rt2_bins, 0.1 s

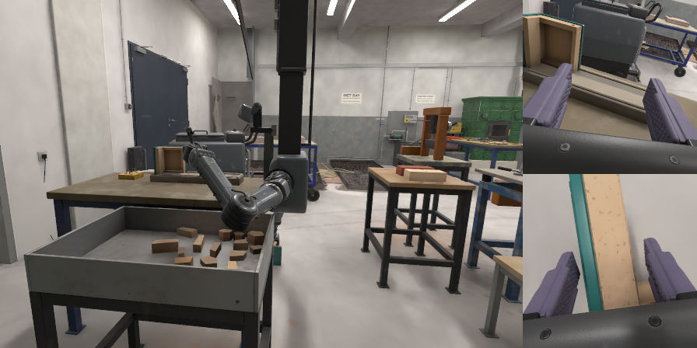R 107 -777 150, -6 -54 -84, -99 10 0, 66. L 429 135 1003, 27 -96 0, -96 -27 1, 72. Base. Camera -9 1448 1141, 10 -98 -18, -99 -10 1

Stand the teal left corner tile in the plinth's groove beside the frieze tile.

0 128 128 128 128 128 128 169 128 128 128 128 128 128 59 128 128 128
